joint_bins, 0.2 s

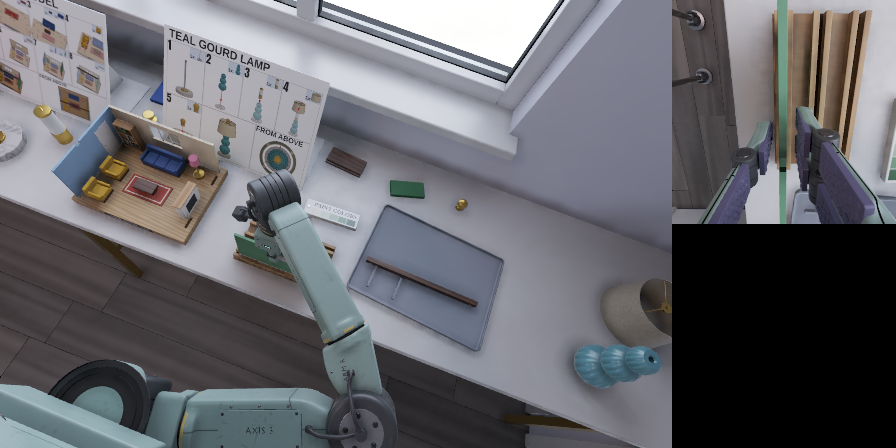R joints 77 102 -73 124 -71 97 -41, 593 -86 130, 0 0 -100, 100 0 0, 20. Torso joints 579. Base. Camera 322 -220 911, 44 4 -90, 34 -93 12

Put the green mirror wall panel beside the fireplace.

129 127 127 129 127 127 128 42 128 128 128 128
